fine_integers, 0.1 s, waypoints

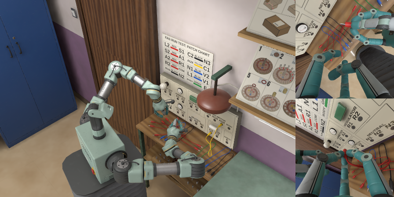R 553 43 225, 71 70 1, 3 -1 -100, 5, tips 0 -10 145, 12 6 146, -8 4 146. L 507 115 249, 27 -7 -96, -17 -99 2, 29, tips 0 -29 102, 17 -9 146, -17 -10 146. Base. Camera -242 -1092 1551, 36 69 -63, 85 -51 -7
55302,4297,22541,-14811,5889,-6447,542,0,-970,14514,1165,621,14634,-812,440,14616,50660,11479,24861,30541,-2513,4251,2902,0,-2855,10227,1704,-932,14611,-1711,-950,14608,0,0,0

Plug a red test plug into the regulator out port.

65087,4630,22180,-13267,10930,-10460,1771,0,993,13247,-1653,-1058,12432,1989,-859,12416,45551,18853,23446,31480,10903,201,2905,0,-2857,10217,1730,-941,14609,-1769,-956,14608,16,23,1
